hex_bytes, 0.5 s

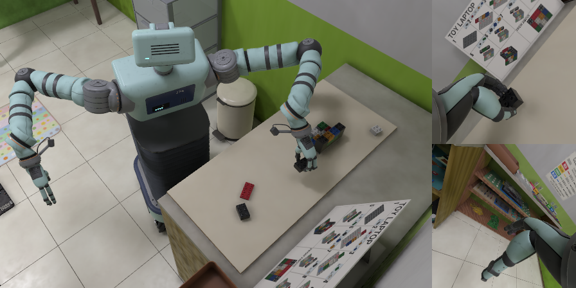R -576 1069 603, 0 100 0, 41 0 -91, 81, tips 13 -10 103, 18 89 104, 3 90 105. L 292 979 653, 0 100 0, -58 0 81, 26, tips 13 -20 104, 20 -58 105, 6 -59 105. Base. Camera 1892, 0 80 60, 100 0 0

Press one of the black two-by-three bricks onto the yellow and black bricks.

8047FF7FD80080080000080080080080080080080080080028198277681081A74DDB7800800800800800800800800800800800800
